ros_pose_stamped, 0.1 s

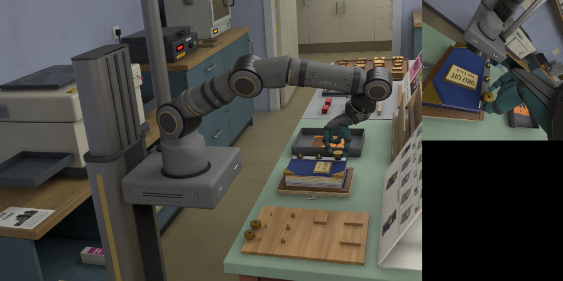R 497 -7 75, 0 0 -100, -90 44 0, 17, tips 12 18 105, 13 60 105, 6 37 62. Base. Camera 635 -1274 588, -34 88 -34, 94 32 -10
pose: {position: {x: 0.4970, y: -0.0070, z: 0.0747}, orientation: {x: -0.529, y: 0.848, z: 0.000, w: 0.002}}
gripper: {position: 0.0175}
thumb: {thumb_x: 0.0123, thumb_y: 0.0184, thumb_z: 0.1048}
index: {index_x: 0.0130, index_y: 0.0603, index_z: 0.1054}
middle: {middle_x: 0.0055, middle_y: 0.0366, middle_z: 0.0622}
base: {forward: 0.0000, left: 0.0000, turn_left: 0.000}

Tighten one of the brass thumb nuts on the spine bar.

pose: {position: {x: 0.4970, y: -0.0068, z: 0.0747}, orientation: {x: -0.527, y: 0.850, z: -0.001, w: 0.001}}
gripper: {position: 0.0109}
thumb: {thumb_x: 0.0133, thumb_y: 0.0239, thumb_z: 0.1048}
index: {index_x: 0.0130, index_y: 0.0558, index_z: 0.1054}
middle: {middle_x: 0.0055, middle_y: 0.0369, middle_z: 0.0619}
base: {forward: 0.0001, left: 0.0001, turn_left: 0.000}
